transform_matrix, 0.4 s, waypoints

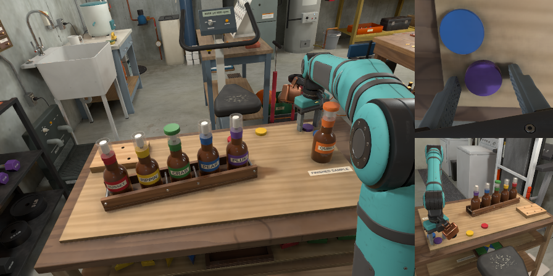R 821 5 27, 0 0 -100, -48 88 0, 58. Camera -32 201 553, 81 18 -56, 15 -98 -8
matrix: -0.879 -0.477 -0.004 0.821 -0.477 0.879 0.002 0.005 0.003 0.003 -1.000 0.027; gripper: 0.058

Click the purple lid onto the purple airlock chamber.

matrix: -0.880 -0.476 -0.004 0.821 -0.476 0.880 0.002 0.005 0.002 0.004 -1.000 0.027; gripper: 0.010
